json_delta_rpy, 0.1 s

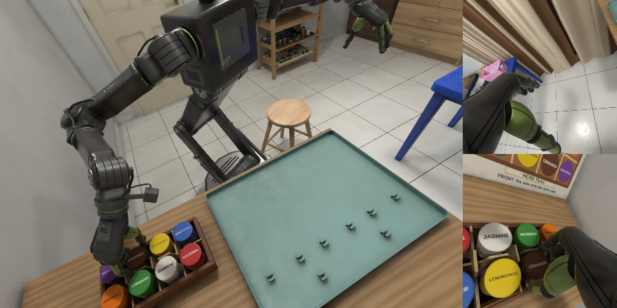R 256 -641 68, 1 0 -100, 40 -91 0, 30, tips 15 16 124, 15 77 125, 6 45 63, -10 43 57, -22 41 51. L 436 280 209, 0 0 -100, -100 0 0, 96, tips 15 12 123, 21 -106 124, 4 -106 125, -13 -107 122, -28 -104 102. Base. Camera 607 -566 570, -52 45 -73, 77 62 -17

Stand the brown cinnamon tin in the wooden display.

{"right": {"position": {"x": -0.2, "y": 0.1, "z": -0.4}, "grip": 0.16, "middle": {"middle_x": 0.0, "middle_y": -1.0, "middle_z": 0.9}}}
